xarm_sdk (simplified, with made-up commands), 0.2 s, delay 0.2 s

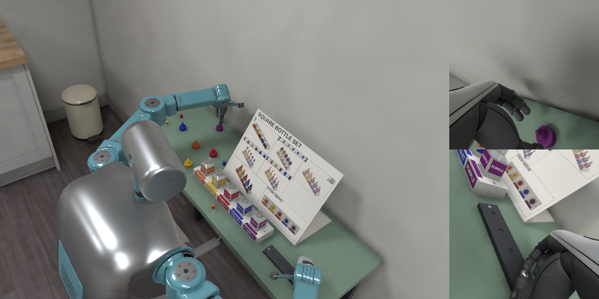R 458 -331 6, -1 0 -100, 87 50 -1, 2, tips 18 34 105, 18 58 107, 7 43 71. L 698 431 65, 0 0 -100, -50 -86 1, 47, tips 15 -16 124, 23 -78 125, 6 -78 125. Base. Camera -148 -657 1092, 47 58 -66, 81 -59 6
right.set_servo_cartesian([458.4, -330.9, 5.8, -179.7, -0.2, 119.8])
right.set_gripper_position(21)
right.move_thumb(17.7, 33.6, 105.3)
right.move_index(18.3, 58.5, 107.3)
right.move_middle(6.7, 43.5, 70.9)
left.set_servo_cartesian([698.3, 431.2, 64.6, 179.6, 0.1, -30.2])
left.set_gripper_position(420)
left.move_thumb(15.1, -15.5, 124.2)
left.move_index(23.4, -78.0, 125.0)
left.move_middle(6.1, -78.0, 124.8)
base.move(0.0, 0.0, 0.0)

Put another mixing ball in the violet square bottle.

right.set_servo_cartesian([458.5, -330.8, 12.8, -179.7, -0.2, 119.8])
right.set_gripper_position(0)
right.move_thumb(17.7, 35.1, 104.7)
right.move_index(19.3, 54.4, 106.4)
right.move_middle(6.8, 43.5, 66.1)
left.set_servo_cartesian([698.3, 431.2, 64.7, 179.6, 0.1, -30.2])
left.set_gripper_position(418)
left.move_thumb(15.2, -15.5, 124.1)
left.move_index(23.4, -78.1, 125.0)
left.move_middle(6.1, -77.5, 124.8)
